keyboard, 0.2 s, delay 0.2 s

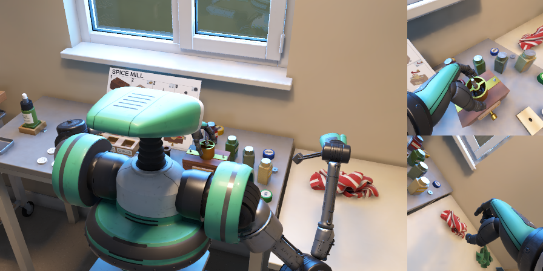R 398 813 1060, 32 89 32, 0 -34 94, 36, tips 15 12 124, 15 82 126, 7 44 74, -10 40 66, -21 39 60. L 12 945 1303, 34 91 -23, -52 -2 -85, 72, tips 15 -3 125, 24 -90 126, 7 -90 126, -10 -41 62, -21 -40 55. Base. Camera 1064, 0 57 83, 100 0 0

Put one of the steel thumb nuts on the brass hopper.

L> r28
